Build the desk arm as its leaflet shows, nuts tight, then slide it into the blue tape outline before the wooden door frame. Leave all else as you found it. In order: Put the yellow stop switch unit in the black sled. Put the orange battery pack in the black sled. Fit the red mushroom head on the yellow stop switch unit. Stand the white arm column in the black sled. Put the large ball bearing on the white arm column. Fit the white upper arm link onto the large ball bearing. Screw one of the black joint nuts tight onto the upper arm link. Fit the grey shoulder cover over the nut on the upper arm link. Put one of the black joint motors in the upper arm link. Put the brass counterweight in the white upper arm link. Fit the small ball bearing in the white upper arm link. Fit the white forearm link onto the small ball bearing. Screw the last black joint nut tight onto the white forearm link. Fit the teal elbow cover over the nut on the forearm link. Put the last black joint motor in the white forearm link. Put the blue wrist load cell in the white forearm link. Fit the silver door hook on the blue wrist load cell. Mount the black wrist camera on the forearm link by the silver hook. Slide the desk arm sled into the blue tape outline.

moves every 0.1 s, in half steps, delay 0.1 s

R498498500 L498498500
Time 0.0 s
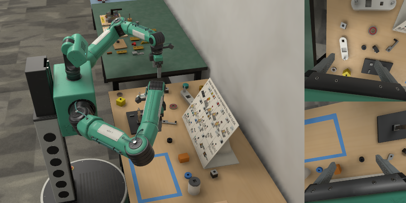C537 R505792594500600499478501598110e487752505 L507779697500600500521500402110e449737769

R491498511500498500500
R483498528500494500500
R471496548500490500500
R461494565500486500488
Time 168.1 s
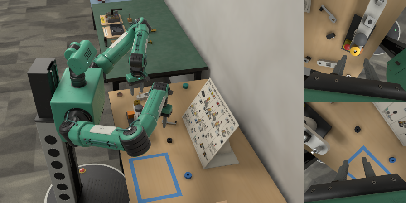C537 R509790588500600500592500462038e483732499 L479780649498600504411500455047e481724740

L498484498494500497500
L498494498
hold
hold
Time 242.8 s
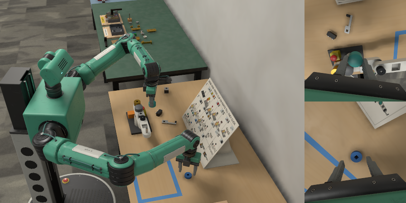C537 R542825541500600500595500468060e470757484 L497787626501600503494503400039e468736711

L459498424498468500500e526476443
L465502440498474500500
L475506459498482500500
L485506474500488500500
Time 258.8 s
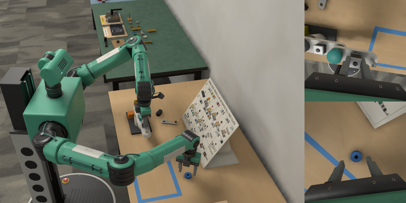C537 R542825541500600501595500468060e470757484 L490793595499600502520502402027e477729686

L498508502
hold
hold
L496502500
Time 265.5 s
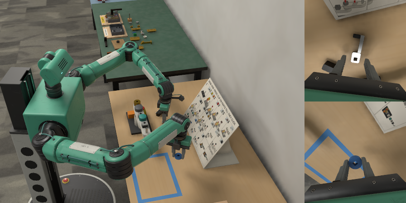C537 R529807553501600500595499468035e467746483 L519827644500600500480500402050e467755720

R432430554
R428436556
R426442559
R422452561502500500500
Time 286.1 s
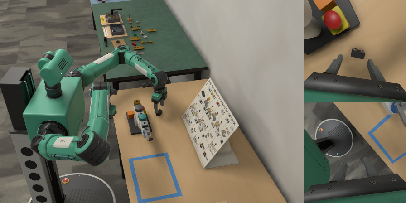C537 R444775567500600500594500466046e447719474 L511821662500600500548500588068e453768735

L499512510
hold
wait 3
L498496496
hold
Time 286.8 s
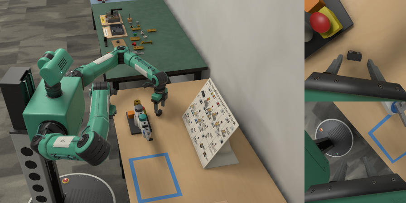C537 R444775567500600500594500466046e447718475 L511824664500600500552500585068e451770736

hold
L500498498
hold
hold
L496514498
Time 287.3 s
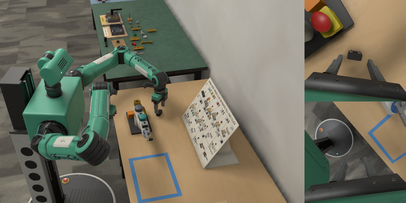C537 R444775567500600500594500466046e447718475 L511824663500600500552500585068e452770736

L494530499500502500500
L496530498
L498520498
L498512498
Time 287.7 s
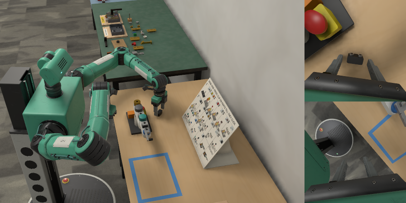C537 R444775567500600500594500466046e447718475 L511829663500600500553500585068e452772736

L498508498
hold
hold
L500498500500500500460
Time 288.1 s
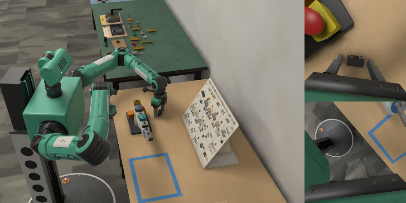C537 R444775567500600500594500466046e447718475 L511831663500600500553500585068e452773736

L498498500500500500460
L498498498500500500460
L498496498500500500460
L498496498500500500490
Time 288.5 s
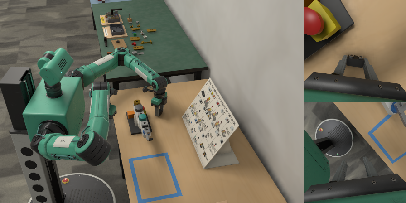C537 R444775567500600500594500466046e447718475 L511831663500600500553500585044e452773736

L498498500500500500490
L498498500500500500490
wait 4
L497478494500496498500
L497458488500492498500
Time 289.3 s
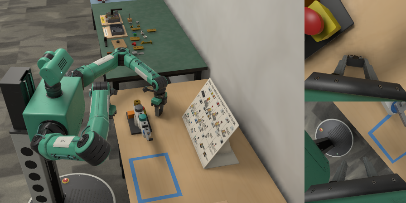C537 R444775567500600500594500466046e447718475 L511831663500600500553500585043e452773736

L493440477500482500500
Re500502500 L490430461500470500500e526470479
L488422445500458500500e533466472
L485420435500448500500e540464461
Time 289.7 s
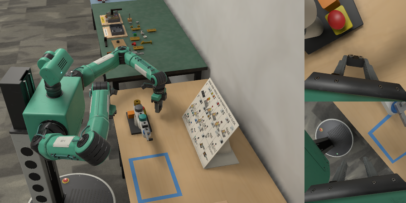C537 R444775567500600500594500466046e447718475 L509817657501600500536500593043e456766733

L482422428500442500500
L482426426500440500500
L481428424500438500500
L481436422500436500500
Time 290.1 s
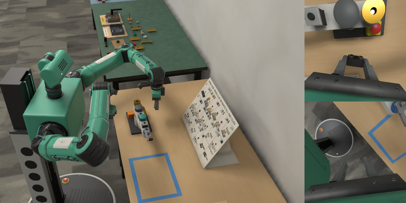C537 R444775567500600500594500466046e447719475 L506802643501600500498500600043e463760725

L481442422500436498500
L481448422498436498500e535454440
L481454424498436500500e531454440
L481458424500436500500e531460436
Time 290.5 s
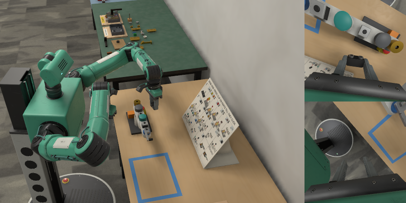C537 R444775567500600500594500466046e447719475 L502789626502600500451500587043e471751713

L481464422500436500500e529464432
L483470423500436498500e523462433
L481478424500436498500e519464435
L481484422498436498500e518470431
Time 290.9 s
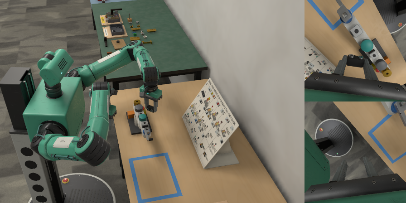C537 R444775567500600500594500466046e447719475 L498782609501600502415500553043e477741698

L481494422498436500500e516474432
L482504426500438500500
L483512436500446500500
L486518447498454498500
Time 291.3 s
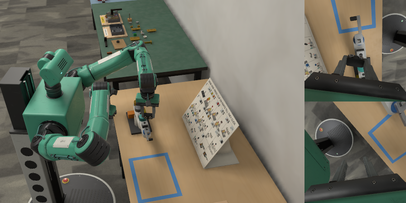C537 R444775567500600500594500466046e447718475 L494781591501600502400501507043e481735682

L490518463498466498500
L492512479500480500500
L495506491500490500500
hold
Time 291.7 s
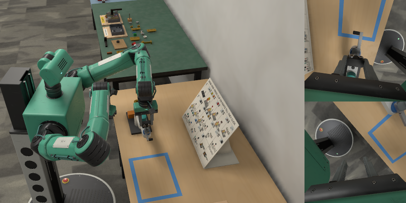C537 R444775566500600500594500466046e447718475 L492785582501600502402501480043e482734673

hold
L498498502
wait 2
L498498502
L498500504
hold
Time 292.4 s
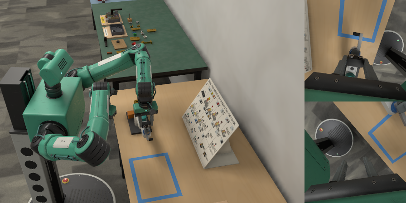C537 R444775566500600500594500466046e447718475 L492785582501600502402501479043e482734674

hold
hold
L498502502498502502500
L498508502
L500512502500502502500
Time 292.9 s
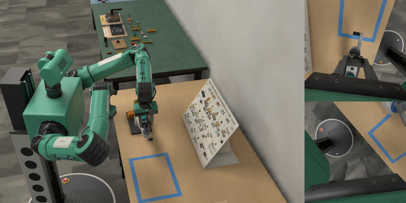C537 R444775566500600500594500466046e447718475 L492785582500600502402501480043e482735674

L498514502e502504498
L498514502
L498514500
hold
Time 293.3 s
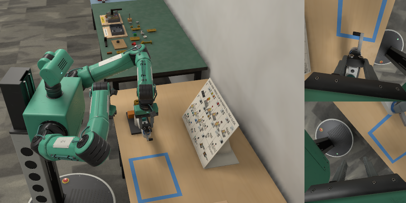C537 R444775566500600500594500466046e447718475 L492789582499600502402500481043e483736674

L498502502
hold
hold
L498504500
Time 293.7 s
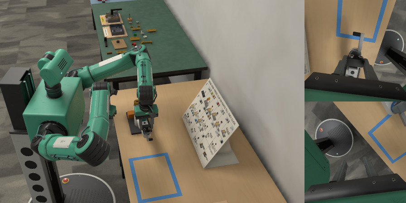C537 R444775566500600500594500466046e447718475 L492790582499600502402500481043e483737674

L498510500
L498514502
L496520502
L496522504
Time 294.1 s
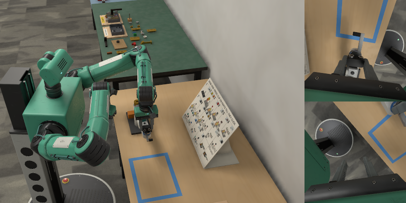C537 R444775566500600500594500466046e447718475 L492791582500600502402500481043e483738674

L498524504
hold
hold
hold
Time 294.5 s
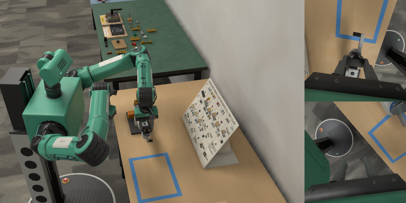C537 R443775566500600500594500466046e447719474 L492792582500600502402500481043e484738674

L497508506
L496496504
L498486504
L498478502
L498482502
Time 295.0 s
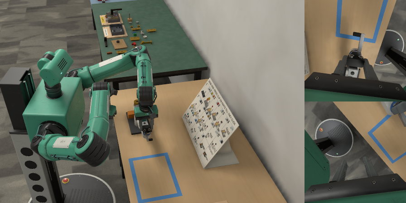C537 R444775566500600500594500466046e447719475 L492790582499600502402500480043e483737675

hold
L498492498
L498492498
L498494498
L498500498
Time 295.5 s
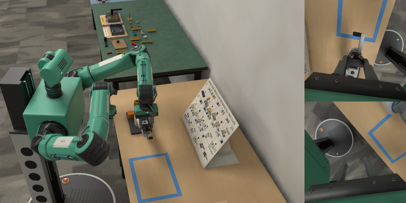C537 R444775567500600500594500466046e447718475 L492789583499600502402500480043e483737675

L498506498500500500511e500498496
L498504498
hold
hold
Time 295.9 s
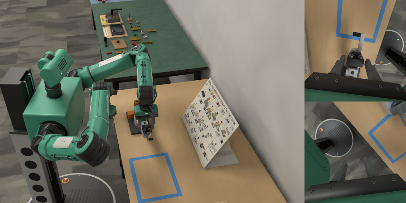C537 R444775566500600500594500466046e447719475 L492790582499600502402500480054e483736674

hold
hold
L497480506
L494462515
L488456540
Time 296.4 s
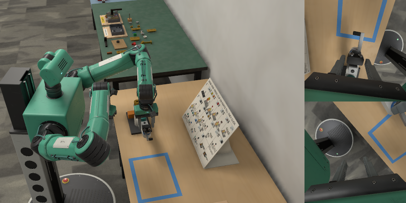C537 R444775566500600500594500466046e447719475 L492787583499600502402500480054e483736675

L483462564500500500506
L480476587
L477492599500500500510e468504594
L477504603e463510599
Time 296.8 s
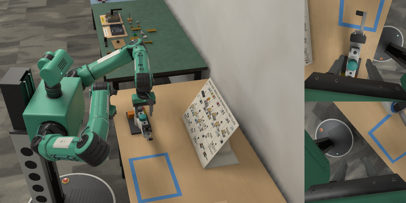C537 R444775567500600500594500466046e447719474 L488781601500600501402500480070e477734693

L475512603500500500510e461522597
L475522599e458530591
L477528599e452532590
L479530597e448538588
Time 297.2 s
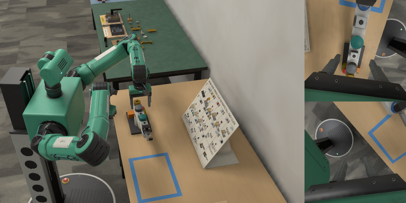C537 R444775567500600500594500466046e447719474 L484785621500600501402500480080e469738710

L477534595e441538585
L477542595500498500500
L478544591
L480548589
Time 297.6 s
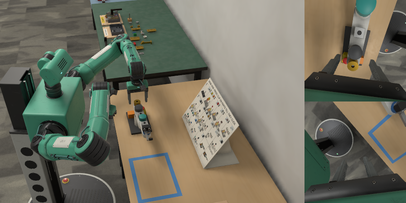C537 R444775567500600500594500466046e447719474 L480793643500600500402500479080e456747729

L479552585
L479558583
L481562577
L482568570
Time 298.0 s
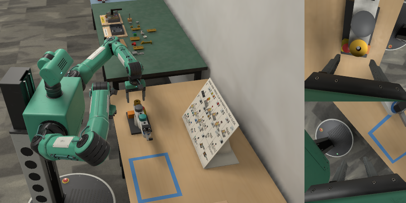C537 R444775567500600500594500466046e447719474 L475808664500600500402500479080e434760747

L483572564
L488564550
L491550531
L492538519
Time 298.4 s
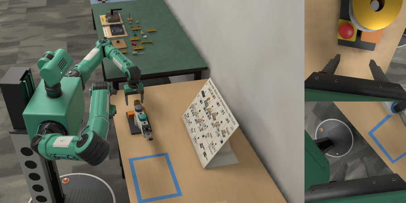C537 R444775567500600500594500466046e447719474 L473821675500600500402500479080e423766752

L495524511
L497510506
hold
hold
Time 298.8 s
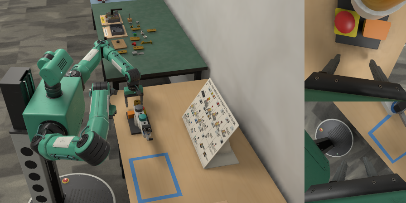C537 R444775567500600500594500466046e447719474 L472826677500600501402500479080e419768753

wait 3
L500498496
L499498494
hold
hold
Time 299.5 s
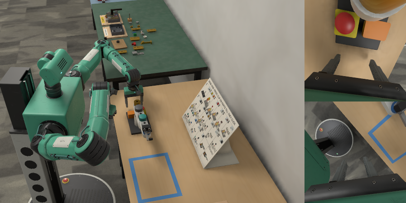C537 R444775567500600500594500466046e447719475 L473826677500600501402500479080e419768753

hold
L501514492498500500500e509494495
L504530483
L506526479
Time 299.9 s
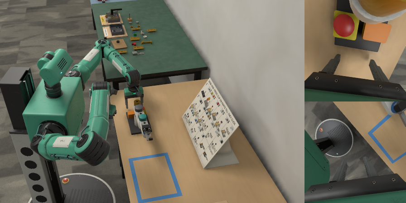C537 R444775567500600500594500466046e447719475 L473830675500600500402500479080e421767752

L503516477
L503504477
L503498477
L503498473
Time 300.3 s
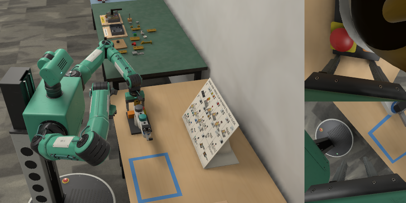C537 R444775567500600500594500466046e447719475 L474832671499600500402499479080e427767750

L506498463
L510498445
L514498428500502498500
L517498420
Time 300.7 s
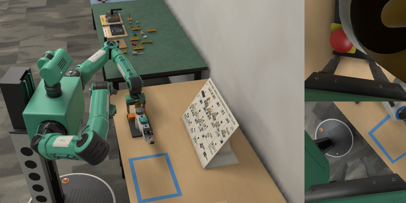C537 R444775567500600500594500466046e447719474 L476832663499600500402500479081e434767747

L517498418e581492451
L515498420e578490443
L515498420e576492439
L515496420
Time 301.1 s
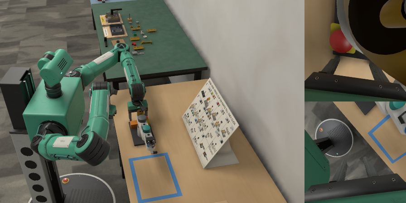C537 R444775567500600500594500466046e447719475 L480832644500600501402500479081e456765733

L515496418
L515496418
L515496418
L515496418
